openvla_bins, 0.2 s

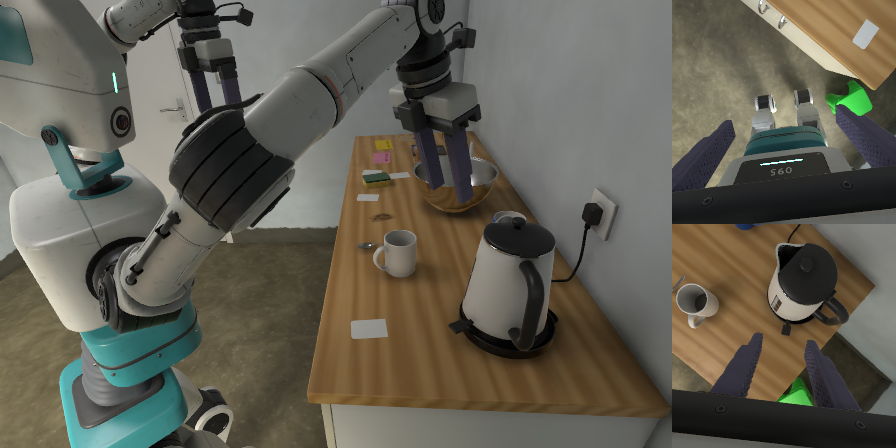R 180 -59 597, 35 75 56, 45 39 -80, 54. L -220 -181 745, 8 86 50, 63 34 -70, 128. Camera 600, -8 -86 -50

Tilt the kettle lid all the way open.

165 130 142 136 144 119 107 128 128 128 128 128 128 255
